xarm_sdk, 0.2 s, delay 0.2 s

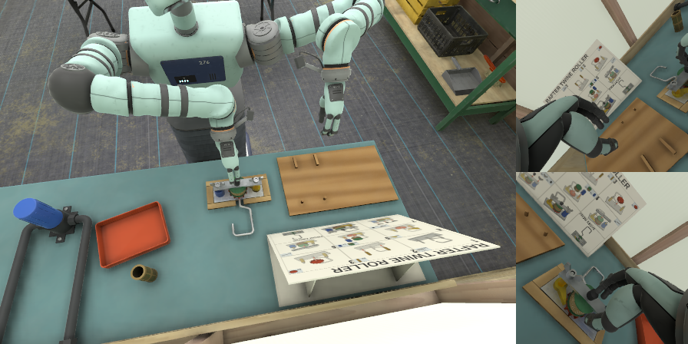R 483 81 914, 0 0 -100, 100 -1 0, 34, tips 12 16 104, 20 62 105, 6 62 105. L 449 329 1038, 0 0 -100, -100 0 0, 26, tips 12 -20 105, 20 -59 105, 5 -58 105. Base. Camera 821 86 1545, -46 9 -88, 16 99 2
right.set_servo_cartesian([483.1, 80.6, 914.3, -179.9, 0.1, 89.6])
right.set_gripper_position(358)
right.move_thumb(12.5, 15.8, 104.4)
right.move_index(20.0, 62.4, 105.2)
right.move_middle(5.5, 62.4, 105.0)
left.set_servo_cartesian([449.0, 328.9, 1038.2, -179.8, -0.1, -90.1])
left.set_gripper_position(274)
left.move_thumb(12.4, -20.0, 104.6)
left.move_index(19.9, -58.8, 105.0)
left.move_middle(5.1, -58.5, 105.2)
base.move(0.0, 0.0, 0.0)

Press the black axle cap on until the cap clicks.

right.set_servo_cartesian([483.0, 80.1, 905.9, -179.9, 0.1, 89.6])
right.move_thumb(12.7, 15.4, 104.3)
right.move_index(20.0, 62.1, 105.1)
left.set_servo_cartesian([448.7, 328.9, 1038.4, -179.8, -0.1, -90.1])
left.set_gripper_position(273)
left.move_thumb(12.9, -19.8, 105.1)
left.move_index(20.5, -59.4, 105.0)
left.move_middle(5.0, -58.2, 105.9)
base.move(0.1, 0.0, 0.0)
